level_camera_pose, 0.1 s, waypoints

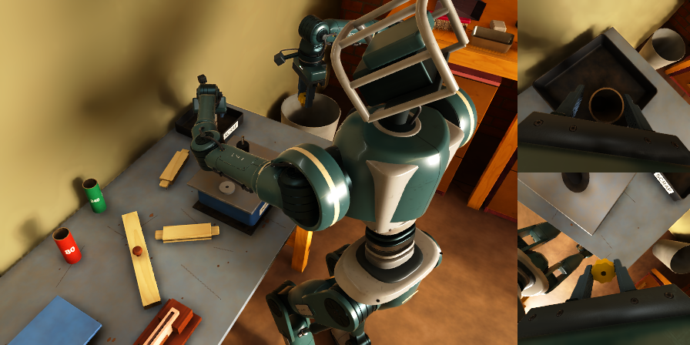R 147 694 994, -1 100 0, -36 0 93, 37. L -155 917 1208, -6 82 57, 99 0 10, 68. Base. Camera 991, 1 71 71, 100 -2 0
R537673499499600500464500593037 L461729552494582557599500510068 B500500500

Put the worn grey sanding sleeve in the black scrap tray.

R537673499499600500464500593001 L461719552494582557599500510068
